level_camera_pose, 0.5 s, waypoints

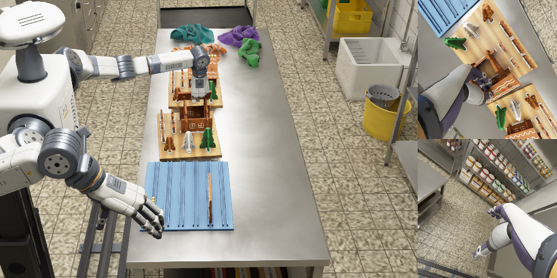R -154 760 746, 0 100 0, 100 0 1, 96, tips 15 -12 123, 21 106 124, 4 106 125, -13 107 122, -28 104 102. L -51 1167 1943, -8 67 74, -7 -74 67, 4, tips 15 -37 125, 24 -56 125, 6 -56 125, -10 -43 56, -21 -40 52. Base. Camera 2189, 0 59 81, 100 -1 0
R461690436500600500600500501096t500500500i500500500m500500500r500500500l500500500 L487792736492567574493426567004t500500500i500500500m500500500r500500500l500500500 B500500500

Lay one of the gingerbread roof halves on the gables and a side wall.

L487795733494564577493423564000t501487496i499506498m500505497r500500499l500499500
